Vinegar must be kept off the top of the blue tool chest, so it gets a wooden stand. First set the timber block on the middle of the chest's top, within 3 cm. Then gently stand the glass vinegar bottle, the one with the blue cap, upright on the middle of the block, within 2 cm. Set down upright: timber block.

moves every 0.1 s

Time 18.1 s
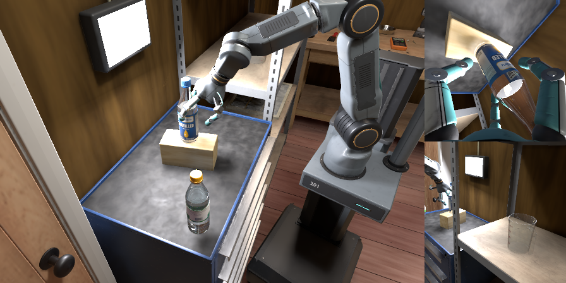C539 R486625442452587512416450521096t500446646i548528646m449528647e592549442

R541468490i501500500m501500500
R544465489t500499500
R542468490
R534474492
R525481494m501500500
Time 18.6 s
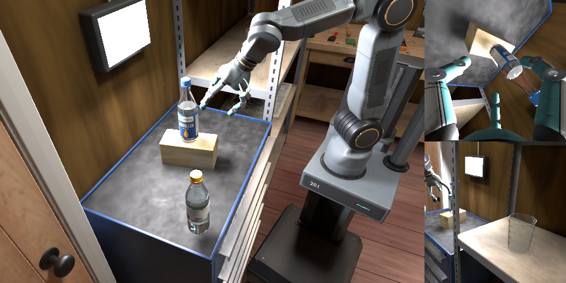C539 R503612438451587512416450521098t500444647i549528646m450529647e610545442

R515489497
hold
hold
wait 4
R499500500
hold
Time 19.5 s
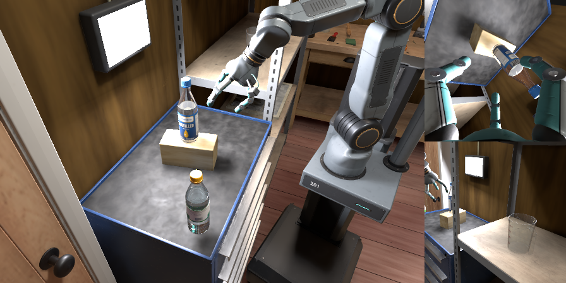C539 R507609437452587512416450521098t500444647i549528646m451529647e614545443

hold
hold
hold
hold
hold
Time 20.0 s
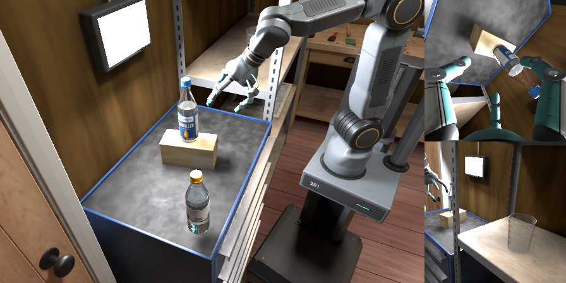C539 R507609437452587512416450521098t500444647i549528646m451529647e614545443

hold
hold
